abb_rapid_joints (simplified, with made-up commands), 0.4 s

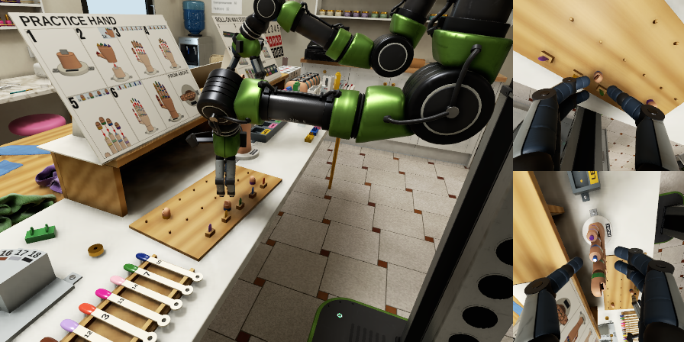R joints -12 11 103 -11 -76 -164, 578 -137 228, -1 0 -100, -100 9 1, 45, tips 0 -31 146, 12 31 147, -12 31 147. L joints 6 -4 94 39 -80 104, 463 192 74, -1 0 -100, 39 -92 0, 24, tips 0 21 145, 12 -20 147, -12 -20 146. Torso joints 814. Base. Camera 171 727 433, 34 -82 -46, -92 -40 4
T_ROB_R: MoveAbsJ [-12.0,11.1,103.2,-11.4,-76.2,-163.8], v10, fine, tool0;
T_ROB_R: g_MoveTo 45.1;
T_ROB_R: Set_thumb [0.0,-31.4,145.5];
T_ROB_R: Set_index [11.5,30.8,146.8];
T_ROB_R: Set_middle [-11.5,30.7,146.8];
T_ROB_L: MoveAbsJ [5.9,-3.5,94.4,38.8,-80.1,104.1], v10, fine, tool0;
T_ROB_L: g_MoveTo 24.3;
T_ROB_L: Set_thumb [0.0,21.0,145.2];
T_ROB_L: Set_index [11.5,-20.4,146.7];
T_ROB_L: Set_middle [-11.5,-20.4,146.4];
Set_torso [814.3];
Set_base [0.0,0.0,0.0];

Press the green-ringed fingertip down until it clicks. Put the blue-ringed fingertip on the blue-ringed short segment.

T_ROB_R: g_MoveTo 44.9;
T_ROB_R: Set_thumb [0.0,-31.3,145.8];
T_ROB_R: Set_index [11.5,30.3,147.2];
T_ROB_R: Set_middle [-11.5,30.3,147.2];
T_ROB_L: MoveAbsJ [6.0,-4.1,93.2,38.6,-77.2,103.9], v40, fine, tool0;
T_ROB_L: Set_thumb [0.0,21.1,145.2];
T_ROB_L: Set_index [11.5,-20.7,146.8];
T_ROB_L: Set_middle [-11.5,-19.7,146.3];
